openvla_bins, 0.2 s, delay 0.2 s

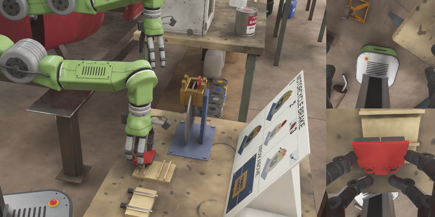R -68 136 1097, -3 86 51, -24 49 -84, 58, tips 18 -36 147, 18 38 147, -18 18 144, -18 -18 144. L -43 -189 1358, -3 86 52, 33 50 -80, 126, tips 18 74 147, 18 -74 147, -18 -74 147, -18 74 147. Base. Camera 1520, 3 -86 -51

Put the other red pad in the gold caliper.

131 126 125 124 96 95 87 128 125 129 128 131 130 128 132 129 128 125 129 128 128 128 128 128 128 255 128 128 128 128 128 128 128 128 128 128 128 128 128 128 128
